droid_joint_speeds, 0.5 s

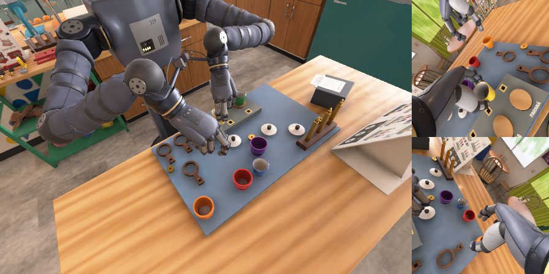R joints 71 34 -53 95 61 -81 20, 609 -121 194, 0 0 -100, 86 50 0, 64, tips 15 7 124, 24 86 125, 6 86 125, -10 40 66, -21 39 59. L joints 68 31 -68 119 49 -83 50, 488 23 131, 1 0 -100, -87 50 -1, 42, tips 16 -18 125, 24 -75 126, 6 -75 125, -10 -42 56, -22 -42 51. Torso joints 700. Base. Camera 860 -269 589, -54 32 -78, 61 78 -10

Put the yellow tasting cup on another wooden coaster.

[0.01, 0.00, 0.00, 0.00, 0.00, 0.00, 0.00, 0.33, 0.000, 0.000, 0.000, 0.000, 0.000, 0.000, 0.000, 0.000, 0.000, 0.000, 0.000, 0.000, 0.000, 0.000, 0.000, -0.08, -0.18, -0.19, 0.26, -0.25, -0.20, 0.37, 0.72, 0.000, 0.000, 0.000, 0.000, 0.000, 0.000, 0.000, 0.000, 0.000, 0.000, 0.000, 0.000, 0.000, 0.000, 0.000, -0.002, 0.000, 0.000, 0.000]
